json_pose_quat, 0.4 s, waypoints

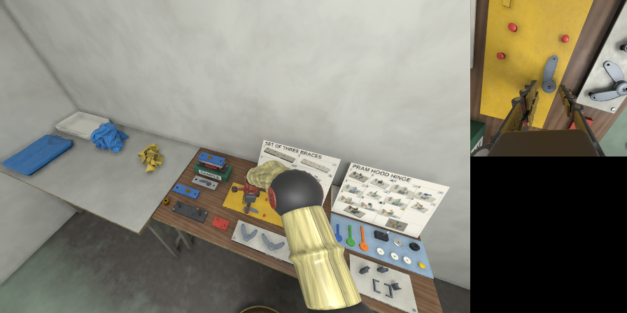R 459 486 48, -4 5 -100, -79 -61 0, 44. Base. Camera 41 247 975, 54 41 -73, 61 -79 0
{"arm": {"position": [0.459, 0.486, 0.048], "rotation": [0.014, -0.896, 0.442, 0.030], "gripper": 0.044}, "base": [0.000, 0.000, 0.000]}

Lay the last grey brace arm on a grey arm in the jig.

{"arm": {"position": [0.458, 0.486, 0.029], "rotation": [0.016, -0.896, 0.442, 0.029], "gripper": 0.004}}
